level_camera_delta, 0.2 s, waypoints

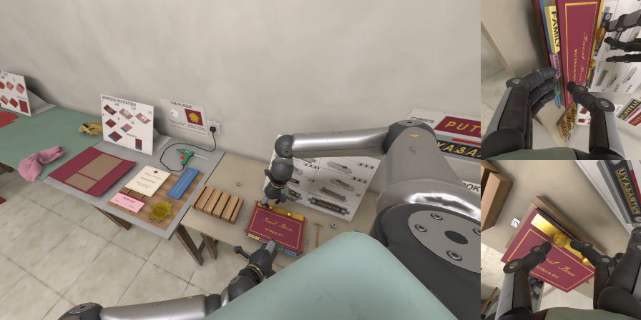R 138 658 367, 0 100 0, 92 0 39, 29, tips 0 -24 145, 23 103 129, 0 23 147, -23 96 135. L 116 689 203, 49 58 65, 36 -81 46, 16, tips 0 18 144, 23 -16 147, 0 -16 147, -23 -16 146. Base. Head -26 46. Camera 756, 0 72 69, 100 0 0

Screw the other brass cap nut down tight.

R500512500500490500499t500500499i500500500m500499500r500504496 L500500501500500500501t500501500i500506498m500499500r500500500 B499500500 E501500
